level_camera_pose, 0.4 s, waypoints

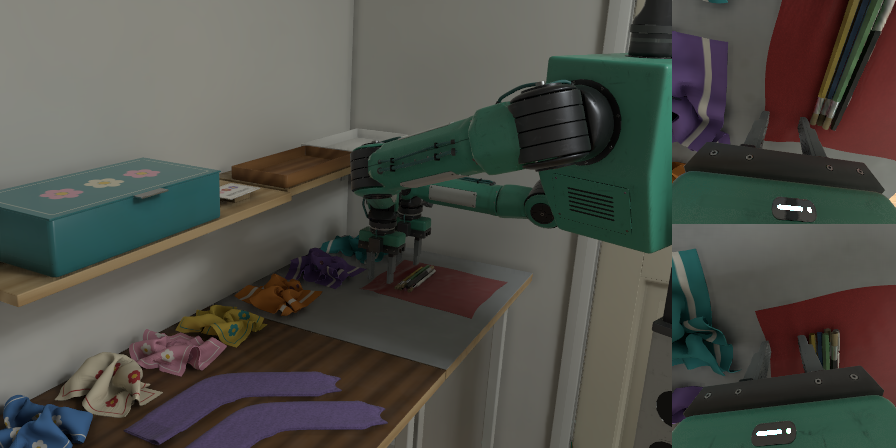R 215 663 1838, 1 100 0, 87 -1 -50, 41. L 132 663 1700, 0 100 -1, 87 -1 -50, 43. Base. Camera 689, 1 30 96, 100 -3 0
R554666710501600500587499450041 L533666675500600499587499450043 B500500500

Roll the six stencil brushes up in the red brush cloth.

R554666710502600501587499451048 L533666675500600500587500450050
